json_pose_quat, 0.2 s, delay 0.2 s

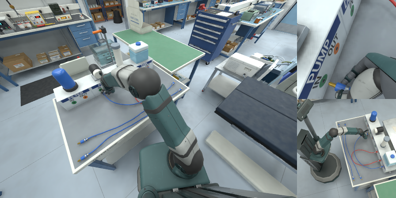R 566 450 47, 13 80 -58, 41 -58 -71, 5, tips 16 32 124, 16 59 126, 7 45 62. Base. Camera 15 165 632, 61 -7 -79, -11 -99 0
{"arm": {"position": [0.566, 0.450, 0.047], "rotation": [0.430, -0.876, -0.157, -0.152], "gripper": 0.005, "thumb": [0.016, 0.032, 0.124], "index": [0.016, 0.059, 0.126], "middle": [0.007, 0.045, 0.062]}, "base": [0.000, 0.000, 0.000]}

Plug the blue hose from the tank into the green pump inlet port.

{"arm": {"position": [0.575, 0.456, 0.049], "rotation": [0.436, -0.874, -0.142, -0.160], "gripper": 0.000, "thumb": [0.019, 0.049, 0.119], "index": [0.019, 0.042, 0.119]}}
